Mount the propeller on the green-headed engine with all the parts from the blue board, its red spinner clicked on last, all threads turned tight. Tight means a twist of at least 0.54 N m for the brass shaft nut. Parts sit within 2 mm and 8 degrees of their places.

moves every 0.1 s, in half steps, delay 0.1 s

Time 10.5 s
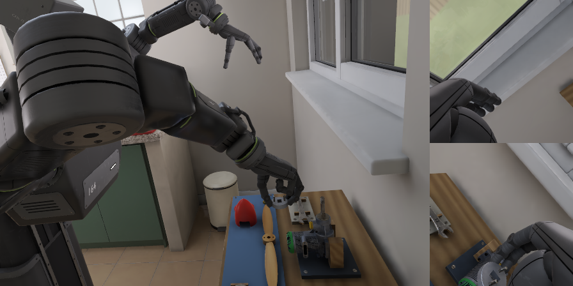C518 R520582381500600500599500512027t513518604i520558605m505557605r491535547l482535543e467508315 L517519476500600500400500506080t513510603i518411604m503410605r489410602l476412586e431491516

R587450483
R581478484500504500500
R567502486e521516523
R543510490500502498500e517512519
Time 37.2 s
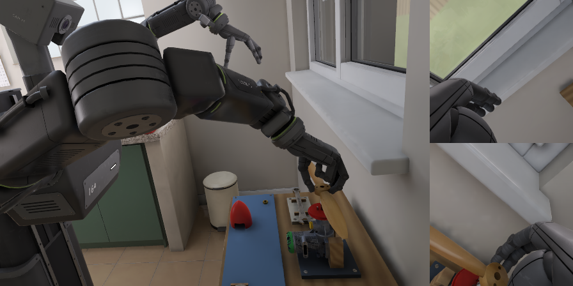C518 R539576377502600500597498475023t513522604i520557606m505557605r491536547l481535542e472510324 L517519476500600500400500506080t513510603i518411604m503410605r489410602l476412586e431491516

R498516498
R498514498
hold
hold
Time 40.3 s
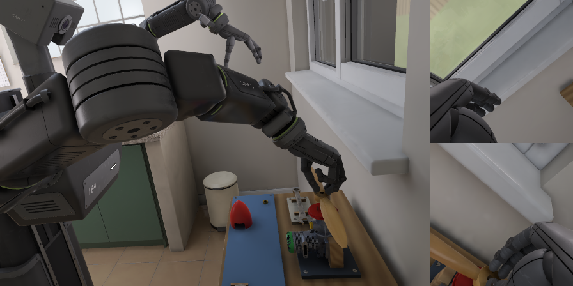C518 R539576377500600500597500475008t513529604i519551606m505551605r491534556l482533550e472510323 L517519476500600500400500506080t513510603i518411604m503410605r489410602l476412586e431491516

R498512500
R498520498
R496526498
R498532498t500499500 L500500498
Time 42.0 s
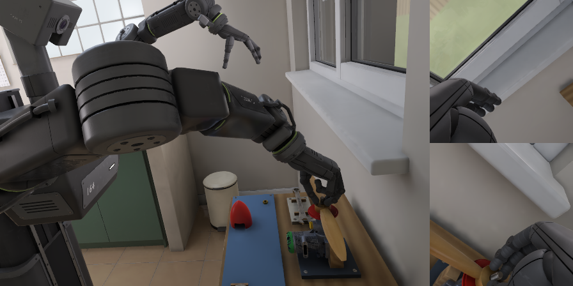C518 R539582377501600501597499475008t512529603i519551605m505549604r492534551l482533546e474514323 L517519476500600500400500506080t513510603i518411604m503410605r489410602l476412586e431491516

R498478494r500501498l500501498
R497460490t501509497i499495499m500498499r500500498
R495454488t500499500i501503501m500504501r500501498l500500498
R495466488t499496501i501505501m500506502l500501500
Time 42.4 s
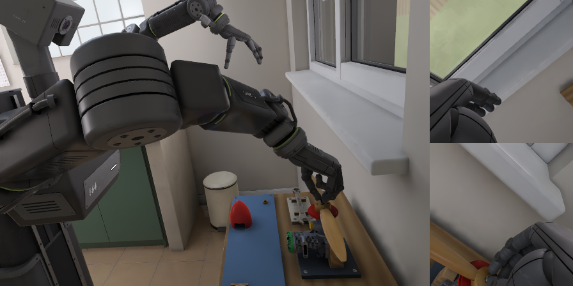C518 R539579376500600500597500475000t513535602i519546604m505544602r492534549l482534544e473512323 L518519476500600500400500506080t513510603i518411604m503410605r489410602l476412586e431491516

Rt499491503m500506503r500499506l500499505
Ri500503501
Rm500502501
hold
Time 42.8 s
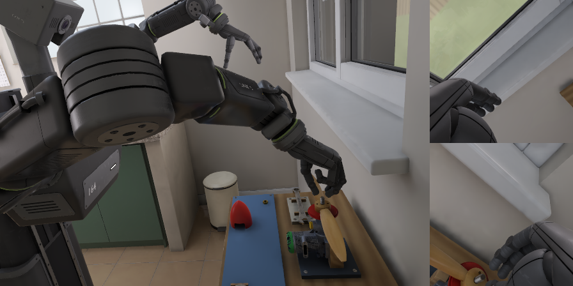C518 R539576375500600500597500475010t512528605i520551605m505551606r492534554l482533548e472510322 L517519476500600500400500506080t513510603i518411604m503410605r489410602l476412586e431491516

Rr500500501l500500501
Rt500496501i500505502m500497498
Rt500485502i499518503m499488487
Rt500472501i498530501m499485472
Rt500468498i495530497m500490465
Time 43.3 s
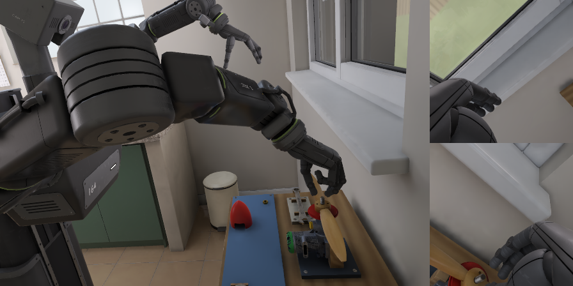C518 R539576375500600500597500475016t512523606i520558607m505547602r492533555l482533550e472510322 L517519476500600500400500506080t513510603i518411604m503410605r489410602l476412586e431491516

Rt500475496i495520495m501498472
Ri495510497m501501485
Rm501500494
hold
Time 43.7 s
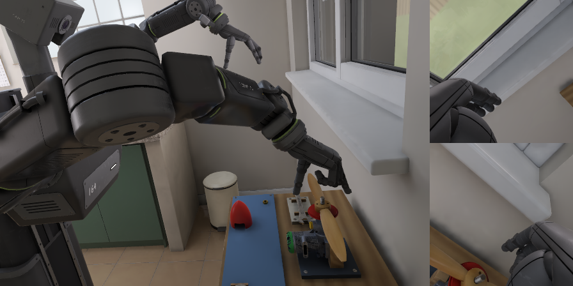C518 R539576375500600500597500475058t512491604i514586605m505537565r492534555l482533550e472510322 L517519476500600500400500506080t513510603i518411604m503410605r489410602l476412586e431491516

hold
Rm500500499
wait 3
R477506489500494500500t501504501i500495501
R451516479500486500500t501510499i500489498
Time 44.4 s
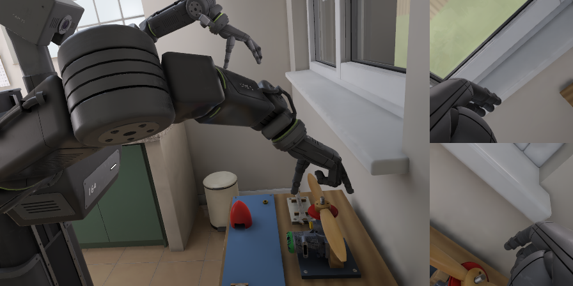C518 R539576375500600500597500475061t512489603i513589604m505537562r492534555l482533550e472510322 L517519476500600500400500506080t513510603i518411604m503410605r489410602l476412586e431491516

R422526464500476500500t500514495i499484490e462502434
R402532457500468500500t500515489i500486487e448506417
R392540452500464500500t500512488i501490489e441514411
R388548452500462500500t500509491i500497495e437530408
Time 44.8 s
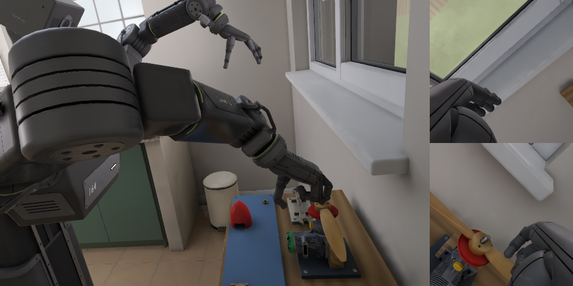C518 R528580370500600500599500486037t513504599i512572596m505537562r492534555l482533550e466511312 L517519476500600500400500506080t513510603i518411604m503410605r489410602l476412586e431491516

R392558454500462502500t500504496i500497499e435556406
R396566456500462502500t500503499e433572412
R402576459500464502500i501495500e430586418
R410580461500464500500t500501500i500499500e428590430
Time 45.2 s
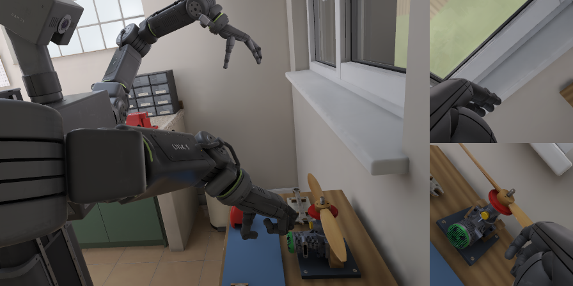C518 R510589363500600500600500509027t513512591i513567591m505537562r492534555l482533550e455518296 L517519476500600500400500506080t513510603i518411604m503410605r489410602l476412586e431491516

R422574466500468500500e431582444
R437560473500474500500e440562459
R461538484500484502500
R480518493
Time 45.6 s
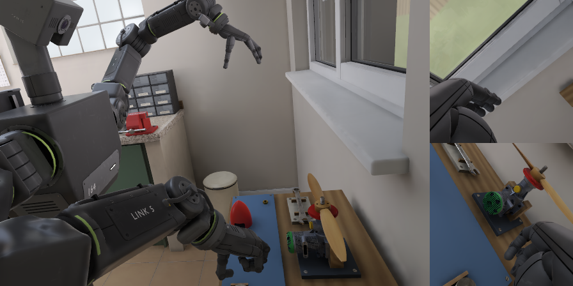C518 R496603356501600500596499529025t513513591i513565591m505537562r492534555l482533550e443532285 L517519476500600500400500506080t513510603i518411604m503410605r489410602l476412586e431491516

hold
R498500500
hold
hold
R496516506
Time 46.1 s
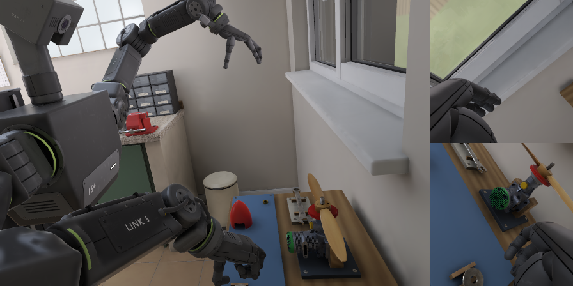C518 R494604356500600500595500531025t513513591i513566591m505537562r492534555l482533550e441534284 L518519476500600500400500506080t513510603i518411604m503410605r489410602l476412586e431491516

R495534512
R495550514
R497552510
R498544506
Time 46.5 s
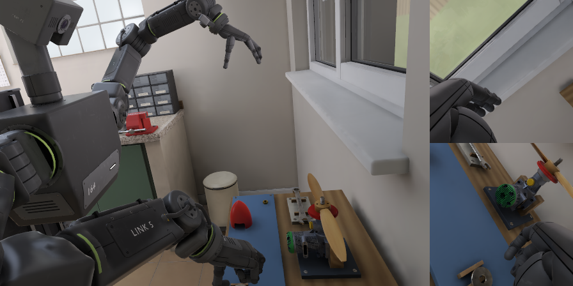C518 R494609357500600500595500531025t513513591i513566591m505537562r492534555l482533550e443536285 L517519476500600500400500506080t513510603i518411604m503410605r489410602l476412586e431491516

R496534502
hold
R498508500
hold
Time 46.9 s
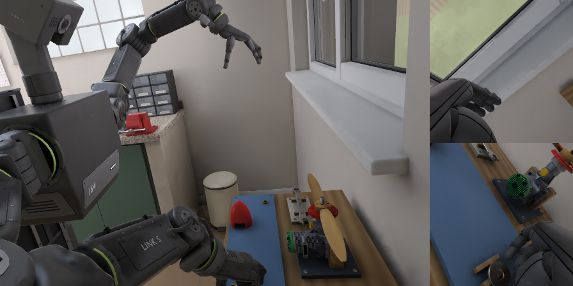C518 R494615358500600500595500531025t513513591i513566591m505537562r492534555l482533550e445540286 L517519476500600500400500506080t513510603i518411604m503410605r489410602l476412586e431491516

hold
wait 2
Rt500502500i500497500
Rt501504500i501495500
hold
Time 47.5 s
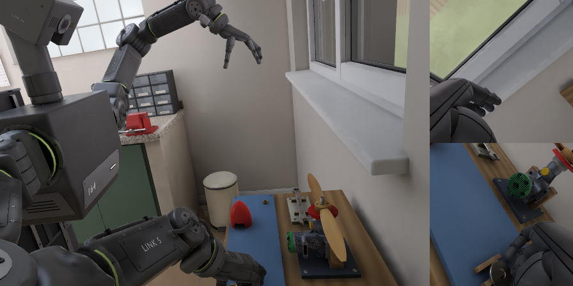C518 R494616358500600500595500531024t513514591i513564591m505537562r492534555l482533550e446540287 L517519476500600500400500506080t513510603i518411604m503410605r489410602l476412586e431491516

Ri501495500
Rt500502500i500495500
Rt500502500i500495500
Rt500503500i500495500
